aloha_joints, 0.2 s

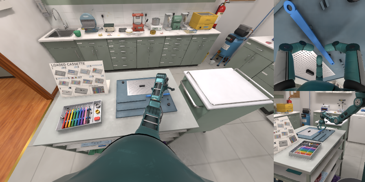R joints 17 43 65 -15 -79 -145, 615 -172 25, -2 14 -99, -63 77 12, 33, tips 0 -25 136, 21 12 136, -22 13 136. Torso joints 664. Base. Camera 106 2 693, 63 2 -78, 3 -100 0
[0.294, 0.750, 1.143, -0.267, -1.378, -2.535, 0.23, 0.000, -0.025, 0.136, 0.021, 0.012, 0.136, -0.022, 0.013, 0.136, 0.664, 0.000, 0.000, 0.000]

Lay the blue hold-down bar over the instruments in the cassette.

[0.294, 0.742, 1.127, -0.269, -1.354, -2.528, 0.23, 0.000, -0.025, 0.136, 0.021, 0.013, 0.136, -0.022, 0.013, 0.136, 0.664, 0.000, 0.000, 0.000]
